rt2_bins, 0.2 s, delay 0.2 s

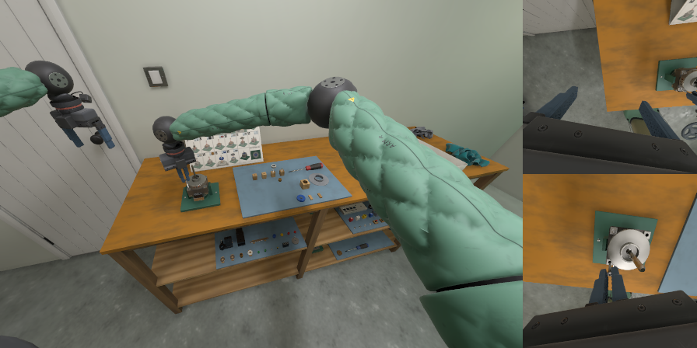R 660 360 1004, 0 0 -100, 62 -78 0, 8. L 656 652 1149, 0 0 -100, 0 -100 0, 110. Camera 148 16 1461, 78 5 -63, 7 -100 1

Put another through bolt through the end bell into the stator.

0 128 128 125 128 128 128 239 128 128 128 128 128 128 0
